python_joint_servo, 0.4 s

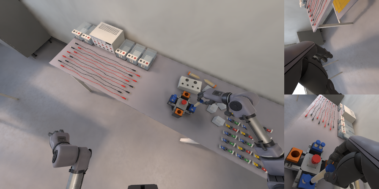R joints -9 55 114 73 -62 -29, 419 -390 243, -1 3 -100, 71 71 1, 14, tips 15 34 124, 22 64 125, 5 63 125, -12 43 56, -28 40 50. L joints -40 15 137 -35 -85 0, 189 449 262, -34 69 -63, -94 -21 27, 96, tips 15 12 123, 26 -105 124, 5 -106 125, -16 -106 122, -40 -102 103. Torso joints 649. Base. Camera 216 -2 917, 36 -1 -93, -3 -100 0
right.servo_j([-0.165, 0.952, 1.986, 1.268, -1.078, -0.512])
right.gripper.move(0.014)
right.move_thumb(0.015, 0.034, 0.124)
right.move_index(0.022, 0.064, 0.125)
right.move_middle(0.005, 0.063, 0.125)
right.move_ring(-0.012, 0.043, 0.056)
right.move_little(-0.028, 0.040, 0.050)
left.servo_j([-0.700, 0.261, 2.392, -0.614, -1.483, 0.003])
left.gripper.move(0.096)
left.move_thumb(0.015, 0.012, 0.123)
left.move_index(0.026, -0.105, 0.124)
left.move_middle(0.005, -0.106, 0.125)
left.move_ring(-0.016, -0.106, 0.122)
left.move_little(-0.040, -0.102, 0.103)
torso.move(0.649)
base.move(0.000, 0.000, 0.000)

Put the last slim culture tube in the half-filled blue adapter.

right.servo_j([-0.152, 0.929, 1.959, 1.270, -1.087, -0.540])
right.gripper.move(0.000)
right.move_thumb(0.016, 0.047, 0.120)
right.move_index(0.021, 0.057, 0.123)
right.move_middle(0.005, 0.056, 0.123)
right.move_little(-0.027, 0.040, 0.051)
left.servo_j([-0.700, 0.263, 2.392, -0.613, -1.484, 0.004])
